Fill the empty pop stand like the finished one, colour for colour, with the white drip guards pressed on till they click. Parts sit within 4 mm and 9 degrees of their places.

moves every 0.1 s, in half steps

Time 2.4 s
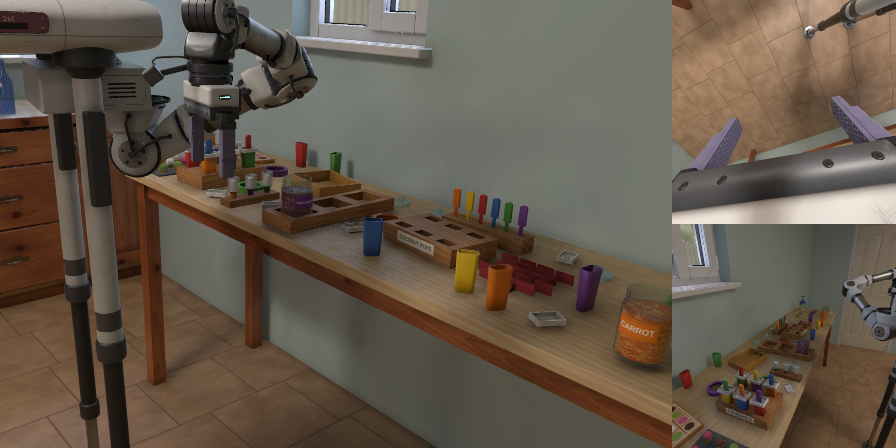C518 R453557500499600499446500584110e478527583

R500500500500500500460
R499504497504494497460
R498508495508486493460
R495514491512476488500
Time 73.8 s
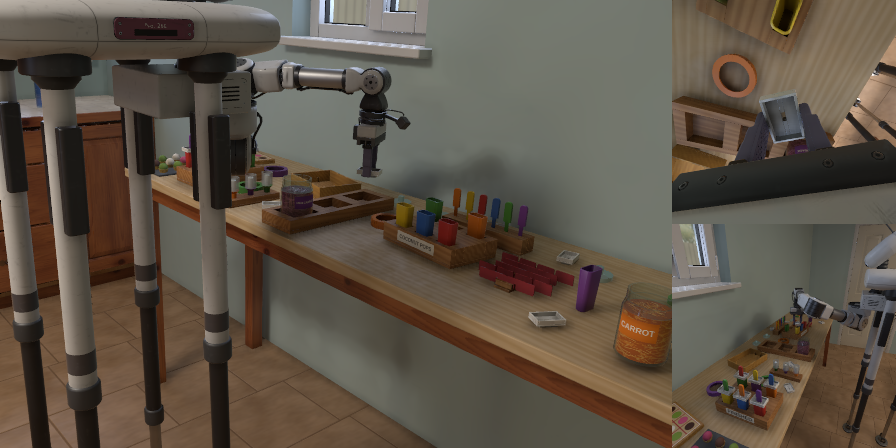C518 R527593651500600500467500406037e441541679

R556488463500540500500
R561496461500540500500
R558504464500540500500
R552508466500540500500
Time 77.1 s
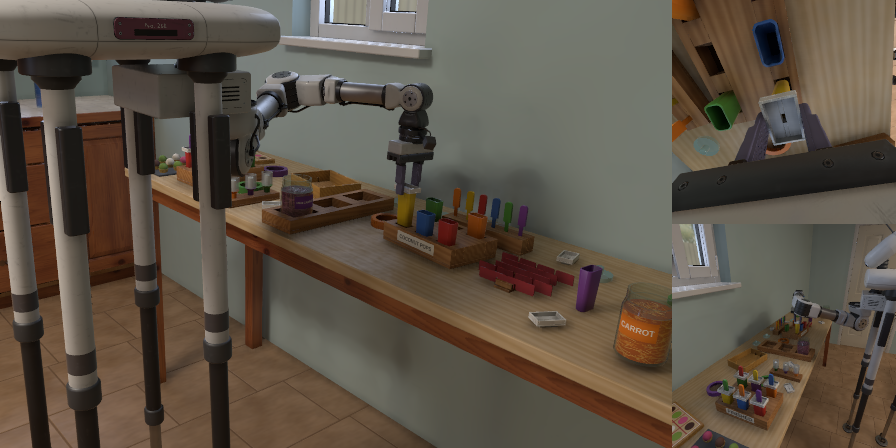C518 R549601637499600500419499441037e468547677

R500536500
R500548500
R500542500
R500526500501500498513
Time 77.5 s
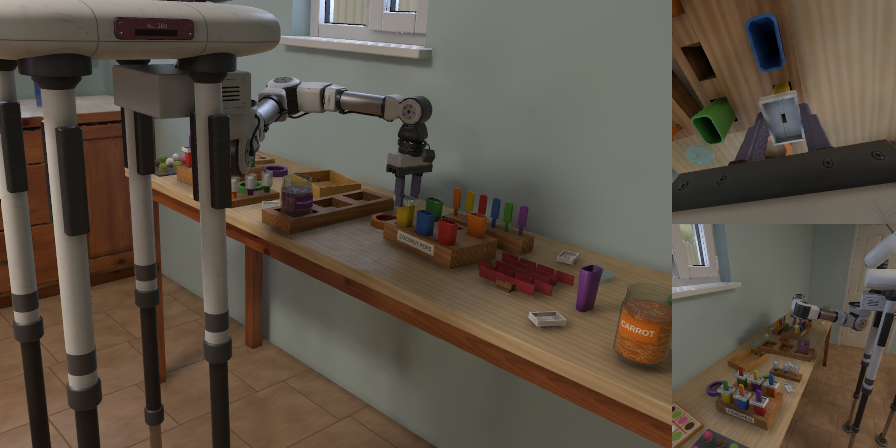C518 R549610637499600500419499441037e468551678

R498512499
hold
hold
hold
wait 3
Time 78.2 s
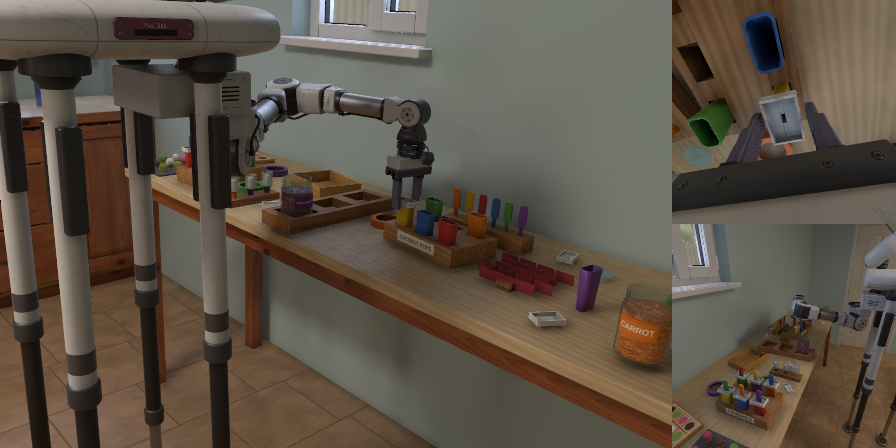C518 R549610637500600500419500441050e468551678

R502466501
R499434502500498500500e495474496
R488412510500496500500e484468497
R470418521500490500500
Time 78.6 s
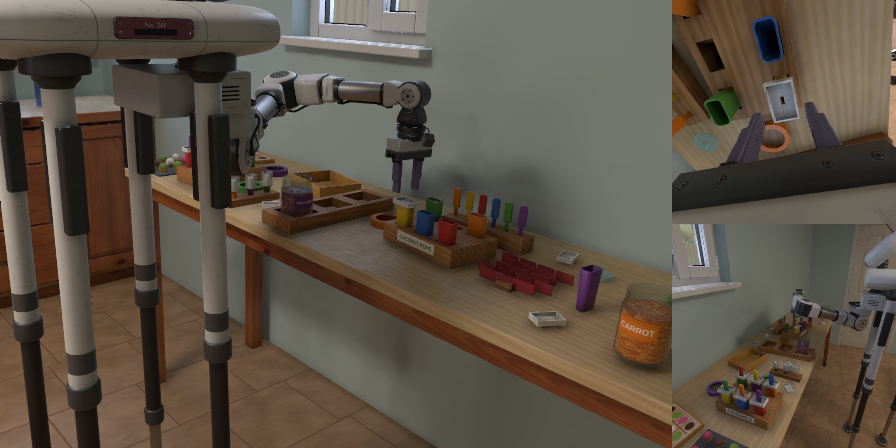C518 R548597638500600500420500440050e467547678

R445442540500480500500
R420470554500472500500
R406490565499470502500
R402498568499472502500
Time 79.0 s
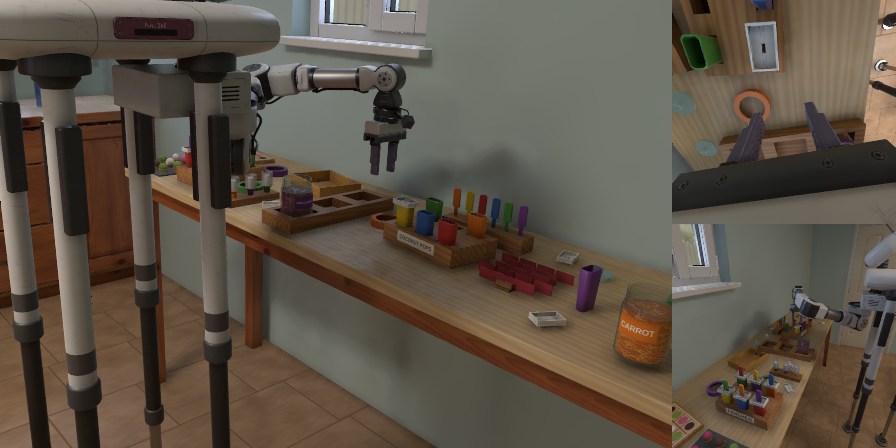C518 R532591650500600500432500426050e450544680

R405502567500474500500
R405502567500474500500
R403500566499474502500
R402500568499474502500
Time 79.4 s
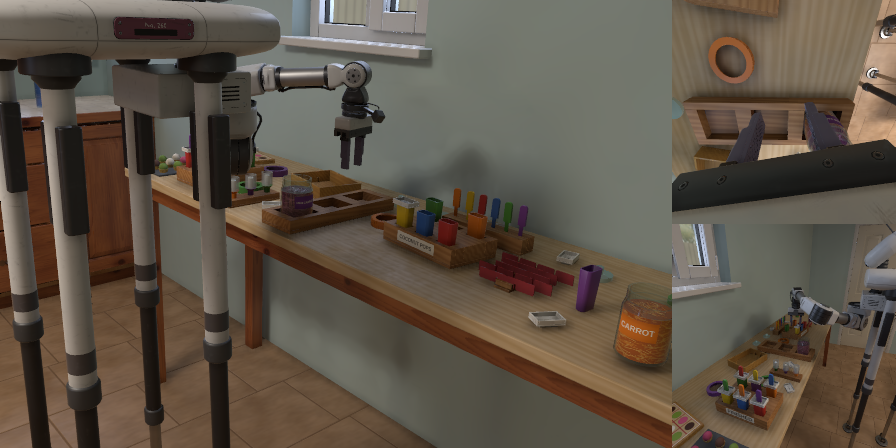C518 R512592663500600500447500415050e426546679

R403500566500474500500
R403500566500474500500
R405498567500474500500
R404500569499474502500
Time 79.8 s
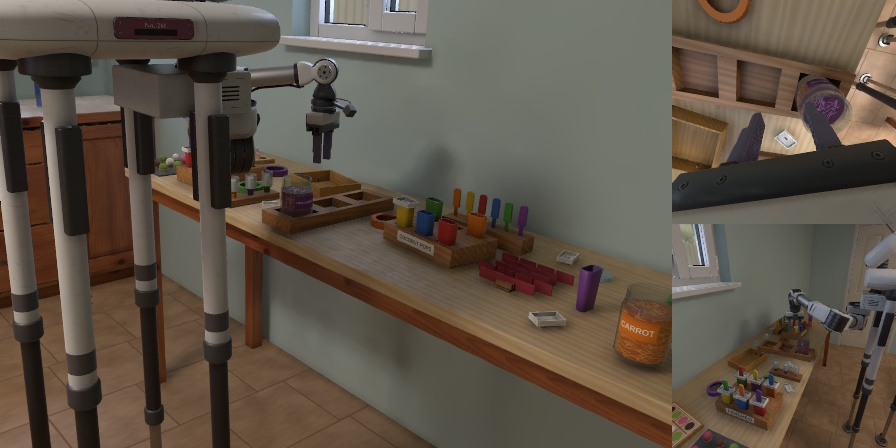C518 R493591677501600500463500407050e405549672

R404500569501474503500e418484449
R402502568501474503500e424476445
R405506567502472501500
R408520566500472500500
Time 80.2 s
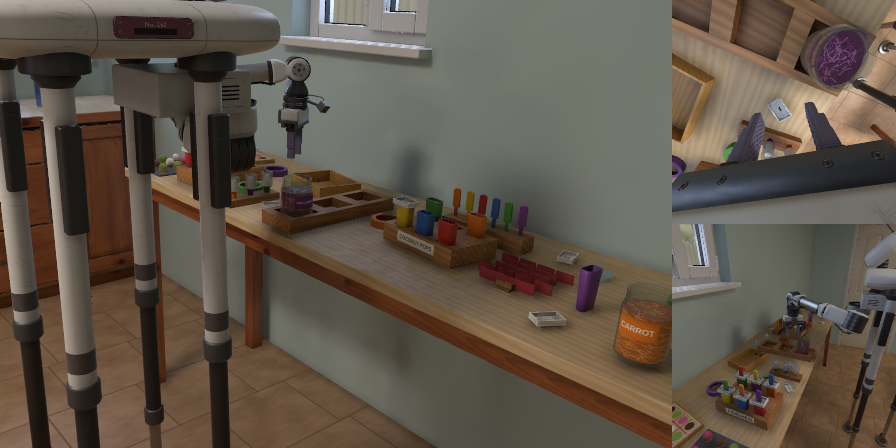C518 R473592691500600500482500402050e390547662

R418546558500468500500
R432572547500466500500
R455594529502468501500
R477604515502472501500
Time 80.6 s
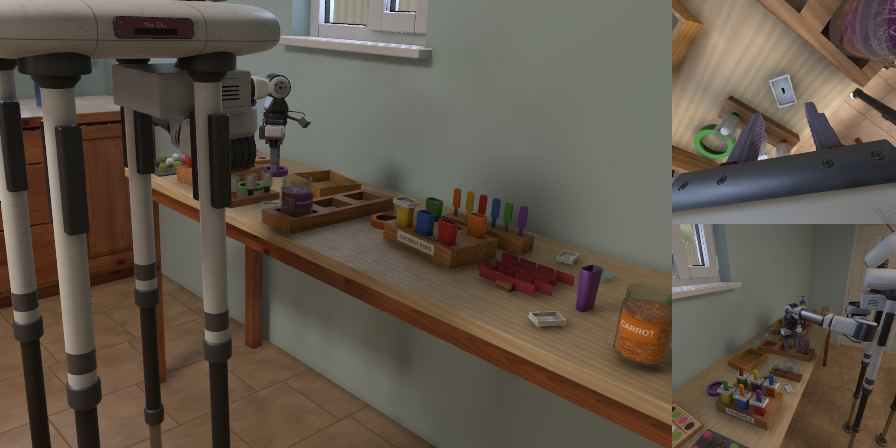C518 R461608699500600500504500400050e381554657

R493594505502478501500
R497574501500482500500
R501542498500490500500
hold
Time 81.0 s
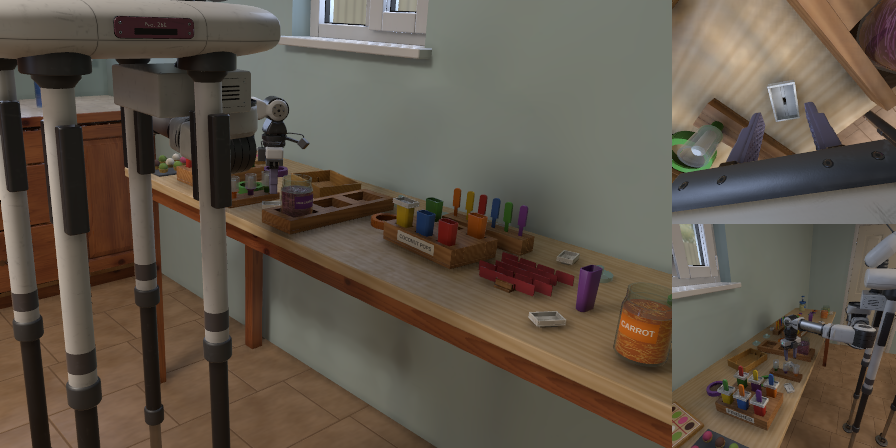C518 R461621700500600500514500401050e380561657

hold
hold
R496516500500506500500
R494534499500510500500
R494548499500508500500
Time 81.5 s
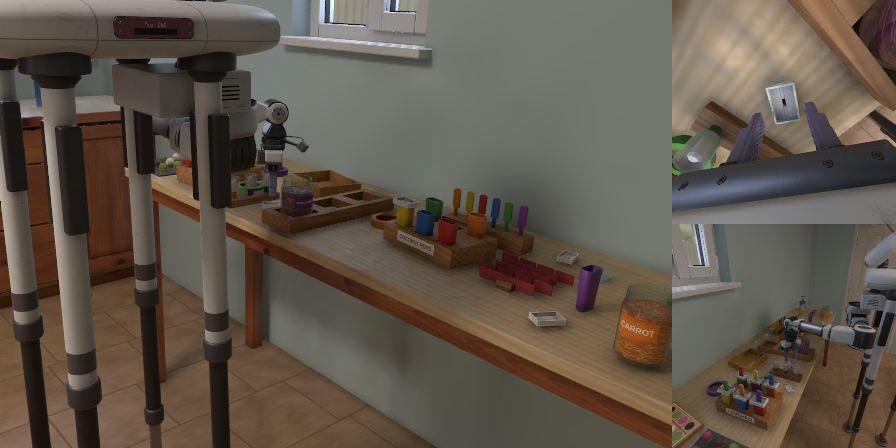C518 R460624700500600500511500401050e380562657

R498548499500504500500
R498542499
R501532498
R500518500
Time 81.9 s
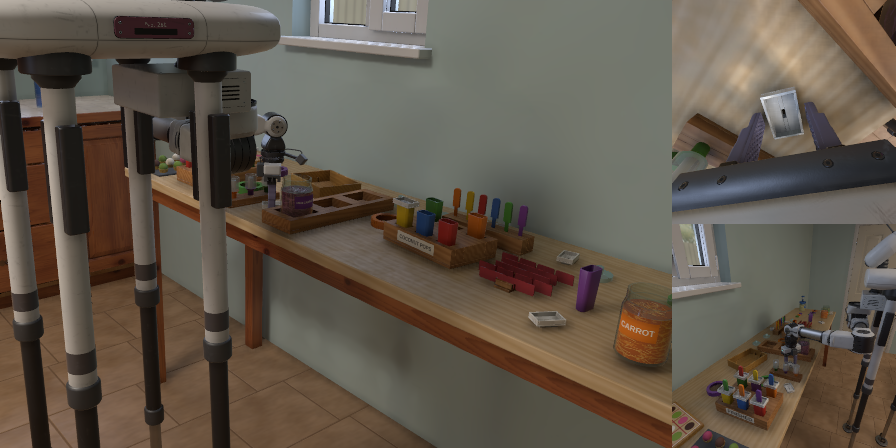C518 R460632699500600500509500400050e380566657

hold
hold
R500500500500500500478
hold
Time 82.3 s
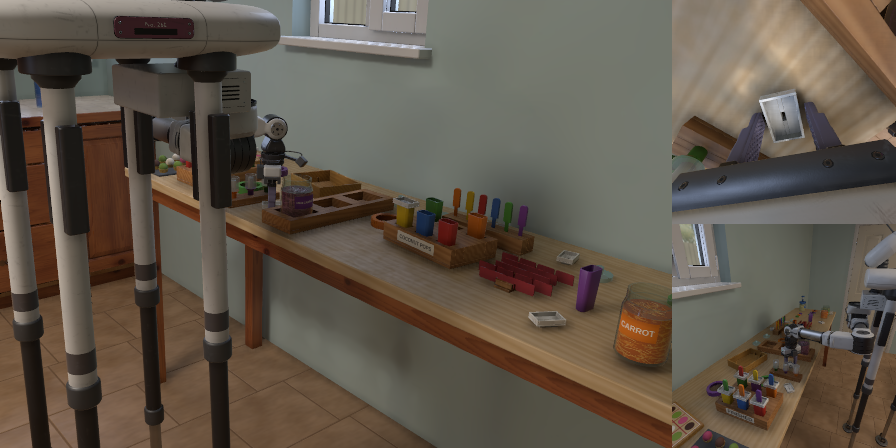C518 R460633699500600500509500400050e380567657

hold
hold
hold
hold
R500468500500502500500
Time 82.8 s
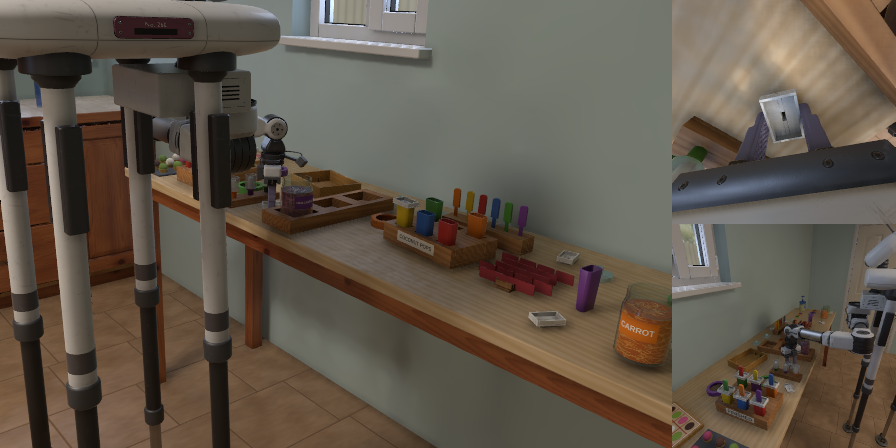C518 R460633699500600500509500400037e380567657

R500432500500506500500
R500402500500512500500
R503392499500518500500
R507386499500522500500
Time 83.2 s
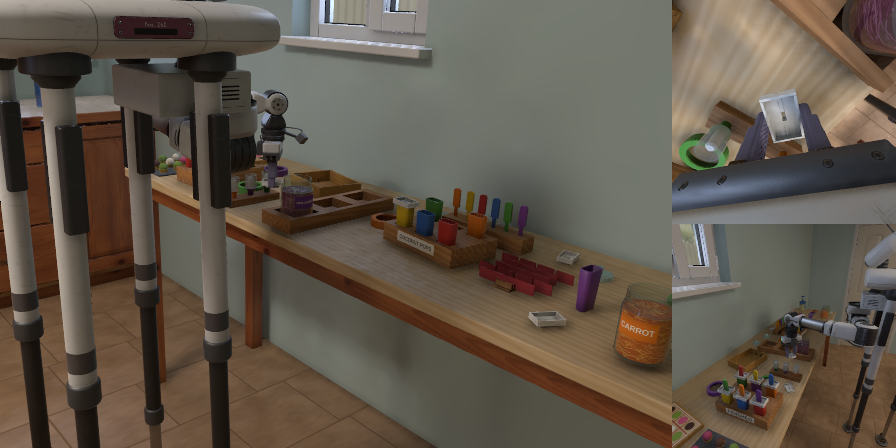C518 R460613699500600500499500400037e380558656

R516386494500524500500e516452503
R538398485498526499500e530458517
R561414474499528502500e542460527
R584442465499526502500
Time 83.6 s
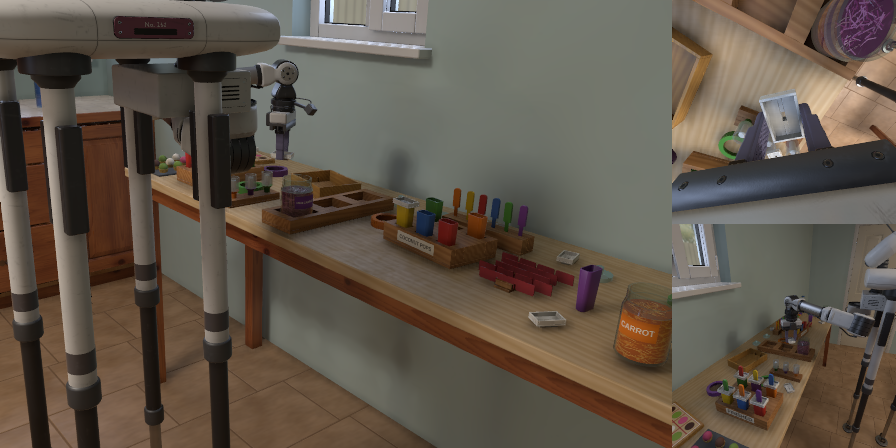C518 R469594696499600500481500402037e385549659

R599470457500524500500
R607490454498524499500
R607498454500522500500
R607500454500522500500
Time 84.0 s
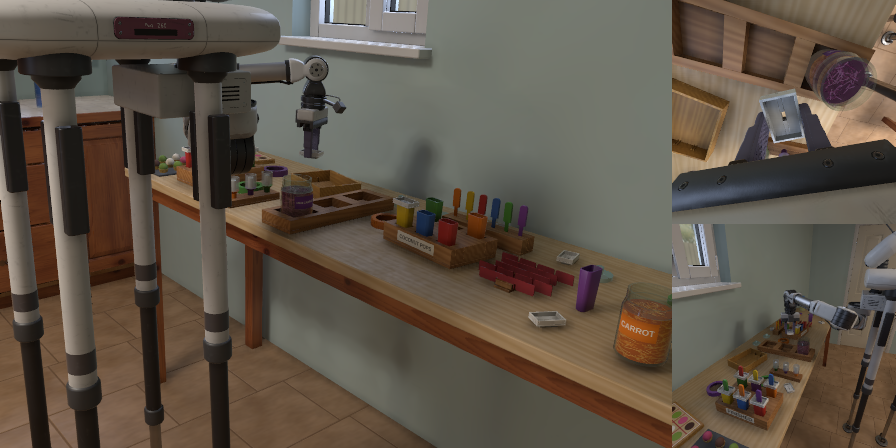C518 R487591688499600500467500406037e400545668

R607500454501522498500
R609500455499522497500
R609500455500520500500
R609500455500520500500
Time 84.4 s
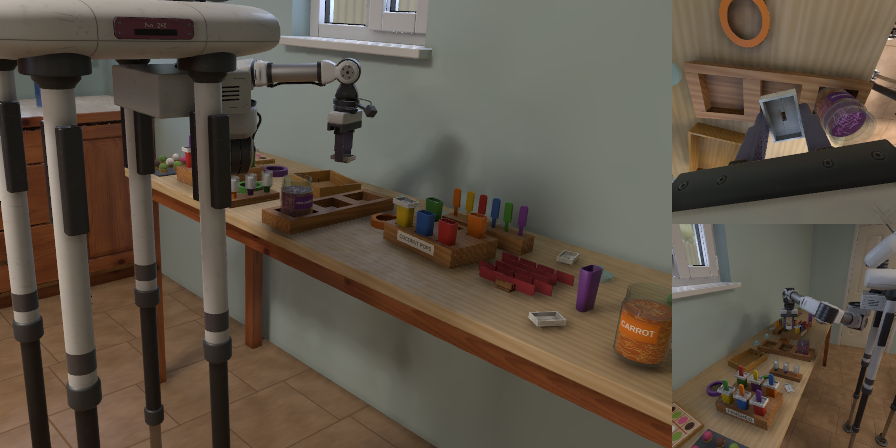C518 R509591678499600500453500411037e419543676

R607500454501522498500
R607500454501522498500
R607500454501522498500
R609500455500520500500
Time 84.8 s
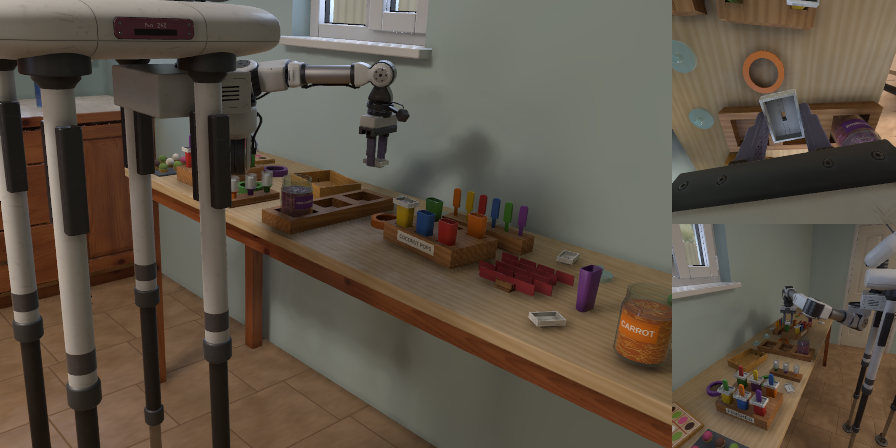C518 R533591668499600500439500421037e441542679

R609500455500520500500
R607500454501522498500
R607502454499522497500
R606508456499524497500
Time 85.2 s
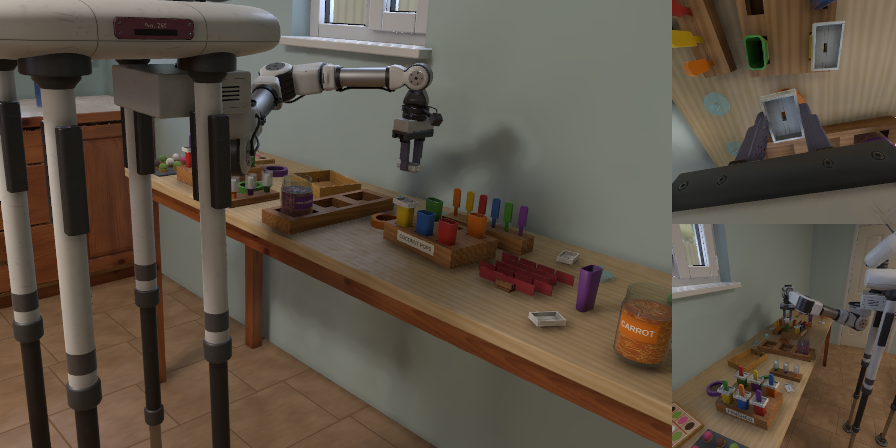C518 R555591658499600500428499431037e464542677

R601520458500526500500
R576534468501522498500
R548542479501516498500
R521530493
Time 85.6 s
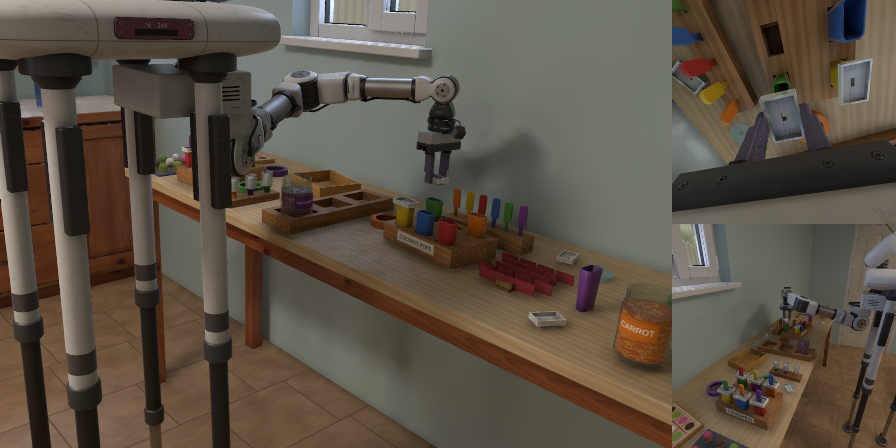C518 R568597652500600500420500441037e480546673

hold
hold
hold
R500500500
R500504500
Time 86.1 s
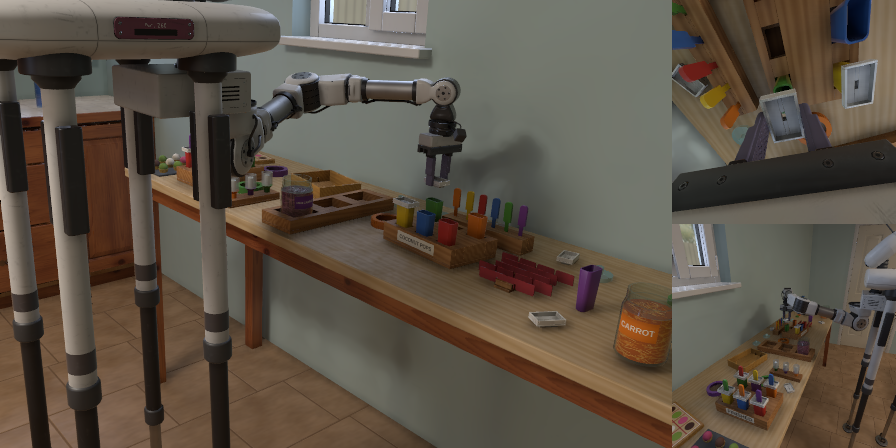C518 R569599652500600500419500441037e481547673

R499522497
R499542497
R499548497
R498540499
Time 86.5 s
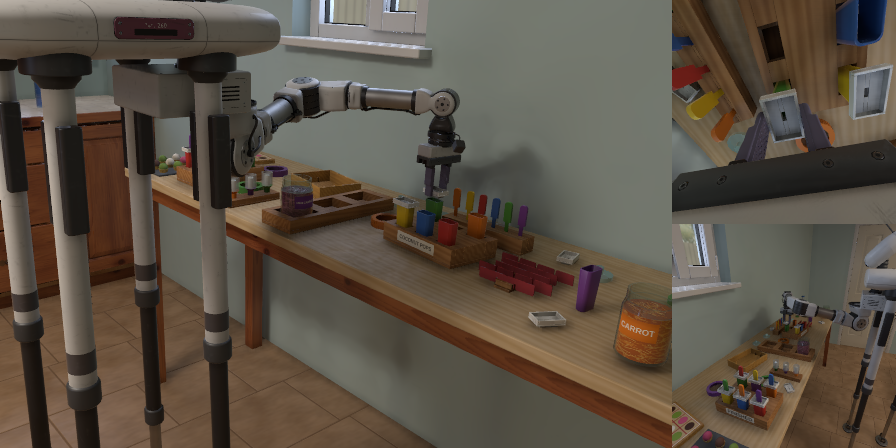C518 R569605651500600500419500441037e481550673

R498530499
R500526500
R500526500
R500528500
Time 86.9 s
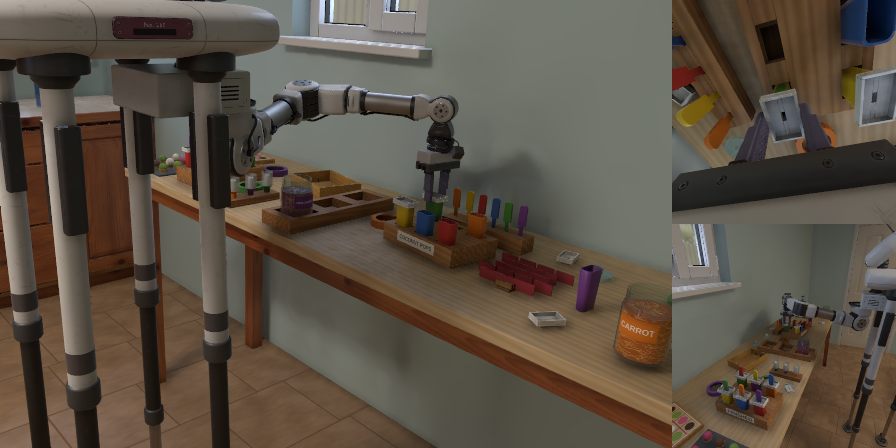C518 R569609651500600500419500441037e481552674

R500530500
R500526500
R500498500
R500472500
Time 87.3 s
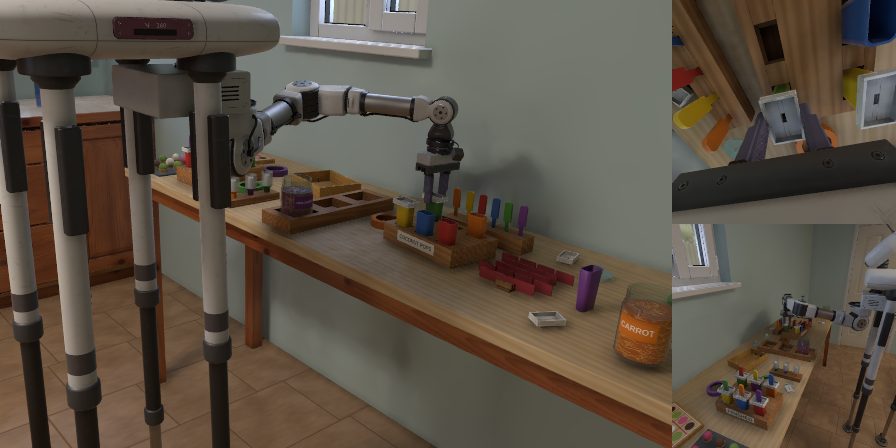C518 R569610651500600500419500441037e481552674

R500450500
R500444500
R500464500
hold
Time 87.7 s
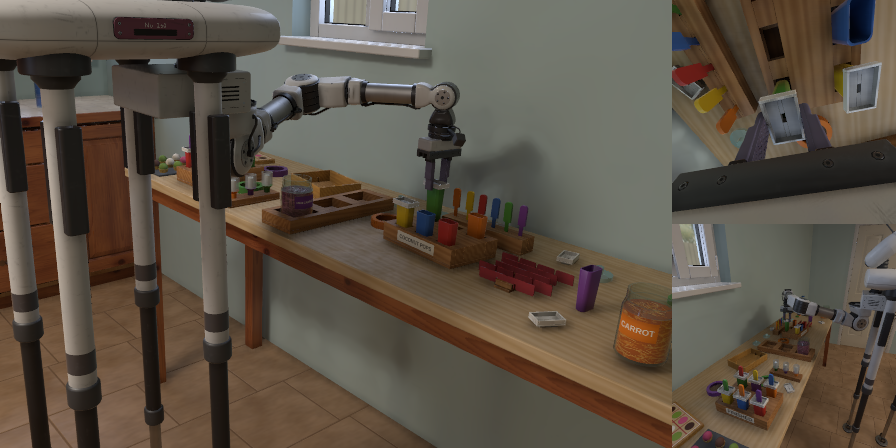C518 R569601651500600500419500441037e481548673

hold
hold
hold
R500524500
R500546500
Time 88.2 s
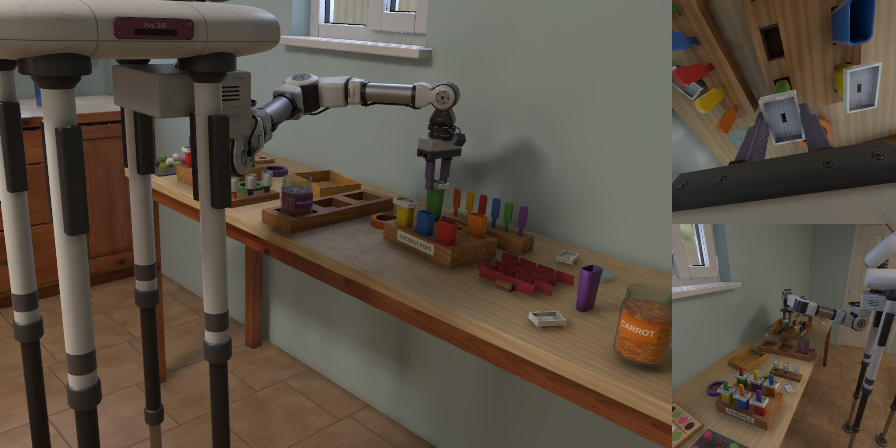C518 R569601651500600500419500441037e481548673

R500550500
R500536500500500500513
R498520499
hold
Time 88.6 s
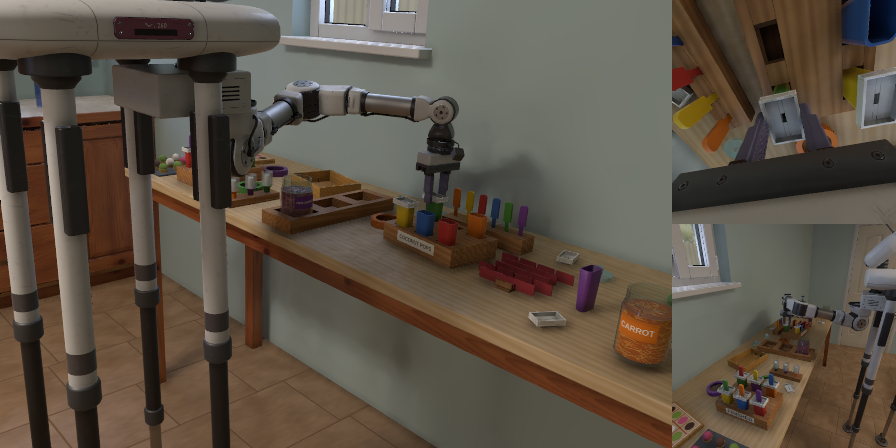C518 R569610651500600500419500441037e481552674

R500502500
hold
hold
hold
hold
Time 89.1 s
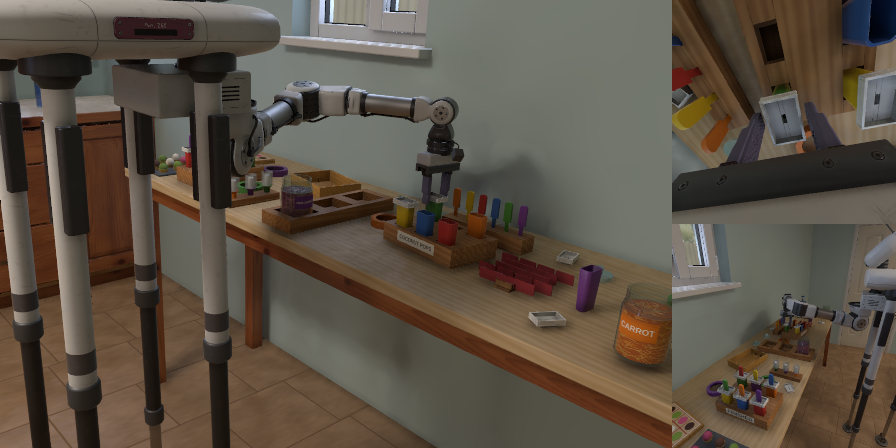C518 R569611651500600500419500441050e481552674

R497466501
R488436505500496500500
R459428520500490500500
R425446535500484500500
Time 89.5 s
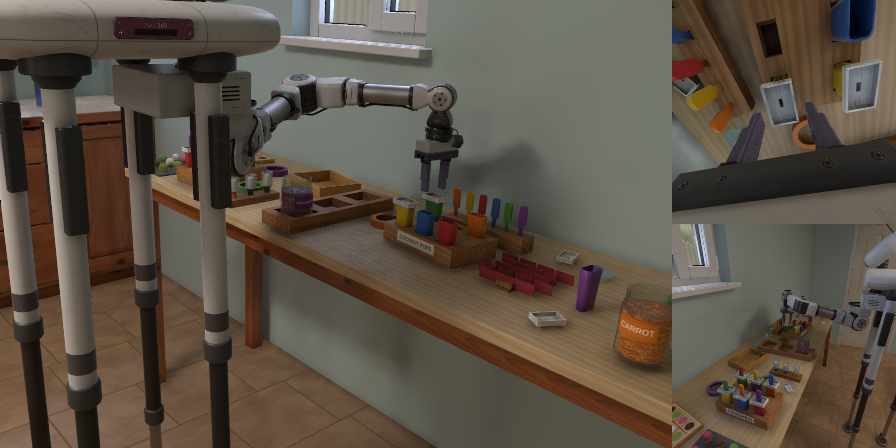C518 R566601653500600500421500439050e478547674

R401470547500482500500
R393486550499482502500
R391496549499484502500
R393500550499484502500
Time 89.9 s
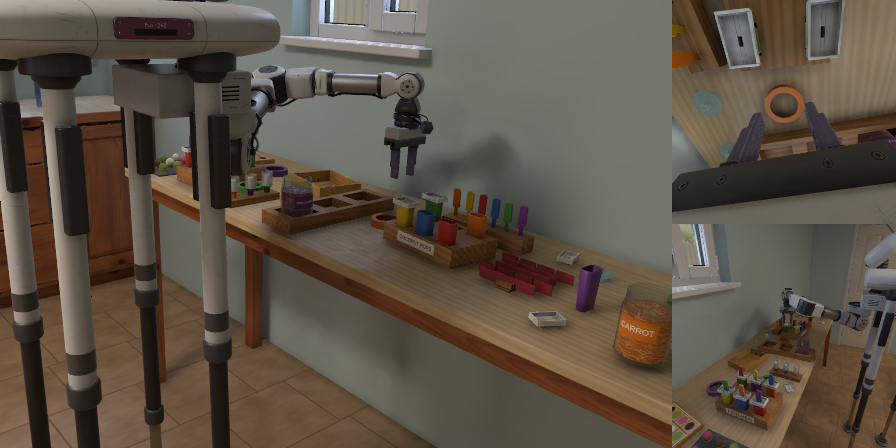C518 R545597663500600500429500430050e456544679

R393500550499486502500
R391500549499486502500
R391500549500486500500
R391500549500484500500
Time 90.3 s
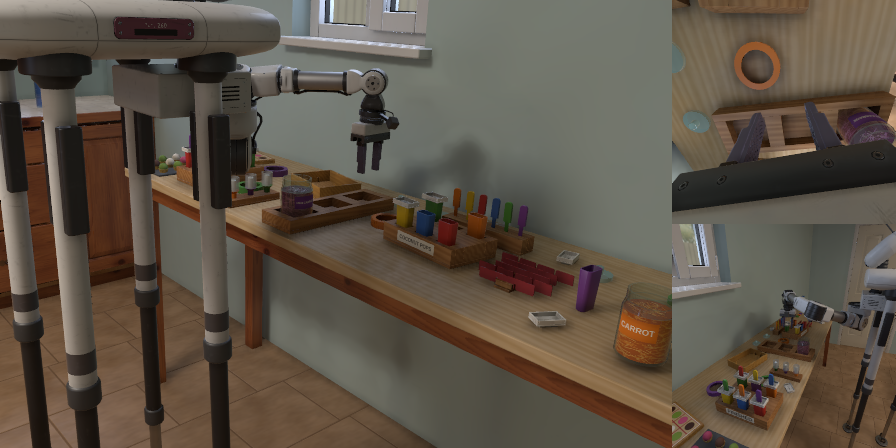C518 R526597672500600500435500424050e433544679

R392500552499484502500
R393500550499486502500
R393500550499486502500
R391500549500486500500
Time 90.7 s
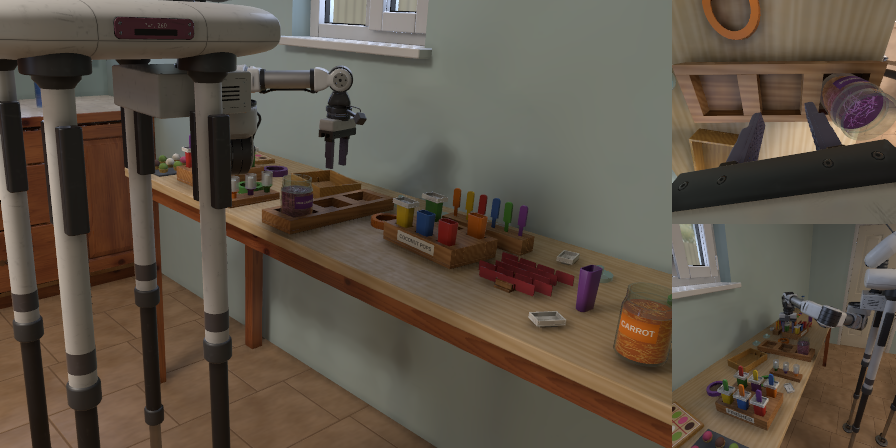C518 R505597682500600500443500418050e412546675

R392500552500484500500
R393500550500484500500
R393500550499486502500
R393500550499486502500
